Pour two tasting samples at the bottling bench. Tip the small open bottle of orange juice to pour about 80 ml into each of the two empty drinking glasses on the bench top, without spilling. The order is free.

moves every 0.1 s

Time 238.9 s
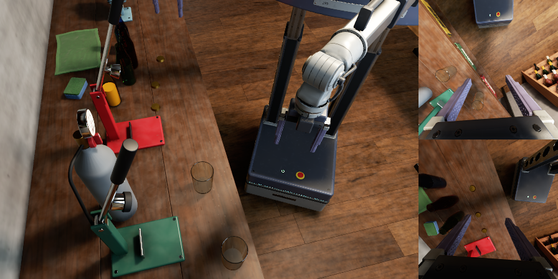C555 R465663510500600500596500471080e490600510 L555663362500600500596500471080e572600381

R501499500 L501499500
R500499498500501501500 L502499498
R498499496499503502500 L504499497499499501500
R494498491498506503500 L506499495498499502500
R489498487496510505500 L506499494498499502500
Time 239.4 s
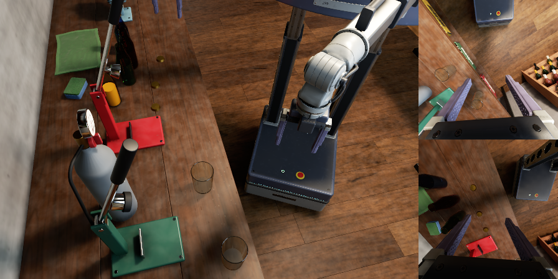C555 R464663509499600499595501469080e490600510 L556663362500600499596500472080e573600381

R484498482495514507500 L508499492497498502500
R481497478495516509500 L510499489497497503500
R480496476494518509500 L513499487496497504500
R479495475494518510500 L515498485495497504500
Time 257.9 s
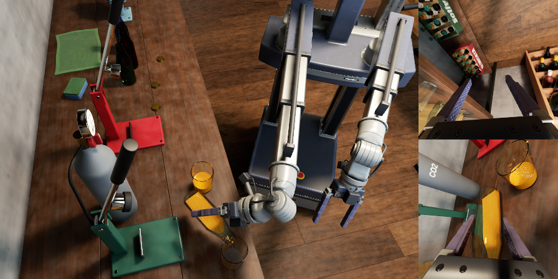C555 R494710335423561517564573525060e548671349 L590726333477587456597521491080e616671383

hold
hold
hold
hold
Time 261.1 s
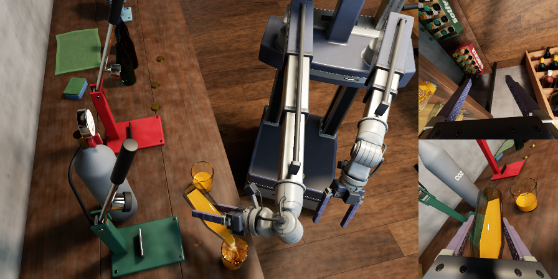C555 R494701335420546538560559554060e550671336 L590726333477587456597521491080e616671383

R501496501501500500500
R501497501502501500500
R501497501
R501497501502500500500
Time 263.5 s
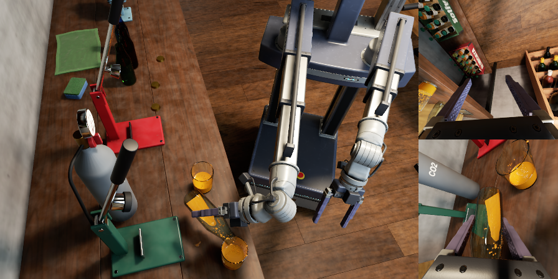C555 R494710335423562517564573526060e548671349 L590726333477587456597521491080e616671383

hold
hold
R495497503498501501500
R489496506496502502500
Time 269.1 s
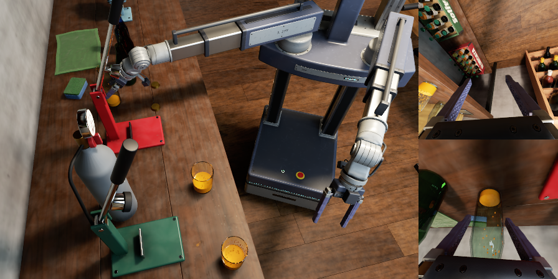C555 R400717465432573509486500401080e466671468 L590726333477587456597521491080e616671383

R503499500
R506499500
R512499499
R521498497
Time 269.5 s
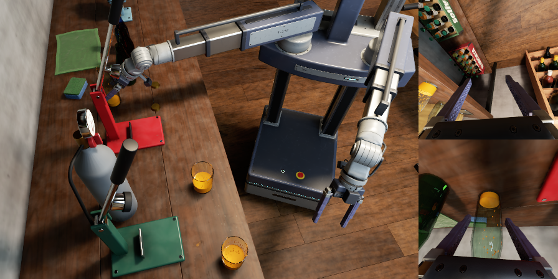C555 R402717465432573509486500401080e468671468 L590726333477587456597521491080e616671383

R530498496500500500500
R539499495
R544499495
R543499494
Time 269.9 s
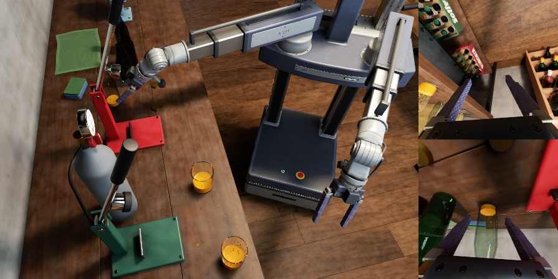C555 R417717463432573509486500401080e480671467 L590726333477587456597521491080e616671383

R537499495
R527499496
R519499498
R510499499
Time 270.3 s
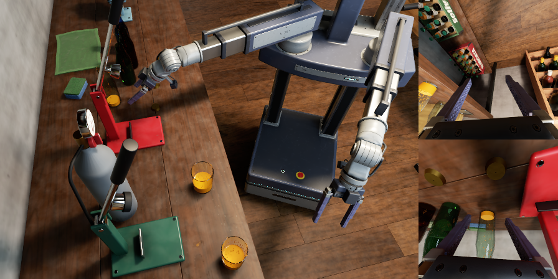C555 R427717462432573509486500401080e491671466 L590726333477587456597521491080e616671383

hold
hold
hold
hold
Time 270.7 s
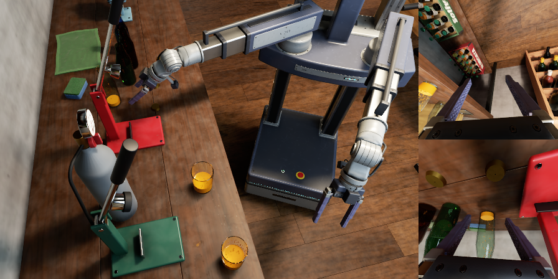C555 R427717461432573509486500401080e492671466 L590726333477587456597521491080e616671383

hold
hold
hold
hold
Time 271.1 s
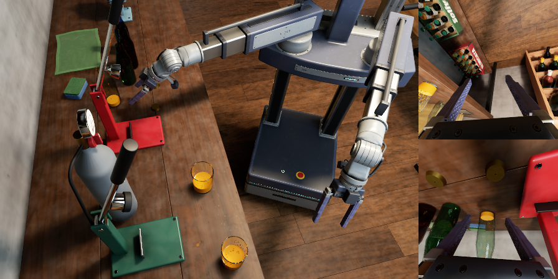C555 R427717461432573509486500401080e492671466 L590726333477587456597521491080e616671383

hold
hold
hold
hold
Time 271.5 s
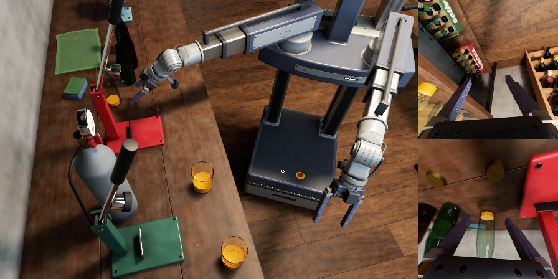C555 R427717461432573509486500401080e492671466 L590726333477587456597521491080e616671383

hold
hold
hold
hold
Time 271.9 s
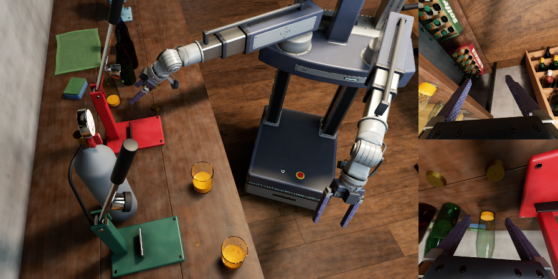C555 R427717461432573509486500401080e492671466 L590726333477587456597521491080e616671383

done
